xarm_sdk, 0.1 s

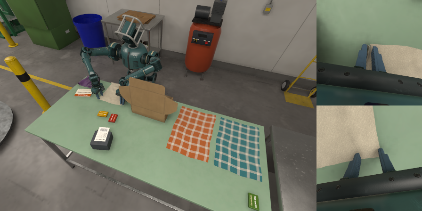R 529 -114 839, 0 0 -100, 100 0 0, 41. L 528 116 836, 34 0 -94, 0 -100 0, 12. Base. Camera 1314 737 1857, -64 -23 -74, -36 93 2
right.set_servo_cartesian([528.7, -113.7, 838.6, -179.8, -0.1, 89.8])
right.set_gripper_position(318)
left.set_servo_cartesian([527.9, 116.4, 836.2, 179.9, -19.8, -0.1])
left.set_gripper_position(94)
base.move(0.0, 0.0, 0.0)

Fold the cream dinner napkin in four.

right.set_servo_cartesian([528.6, -113.8, 838.9, -179.8, -0.2, 89.8])
left.set_servo_cartesian([527.8, 116.6, 836.4, 179.9, -19.8, -0.2])
left.set_gripper_position(55)
base.move(0.0, -0.2, 0.0)
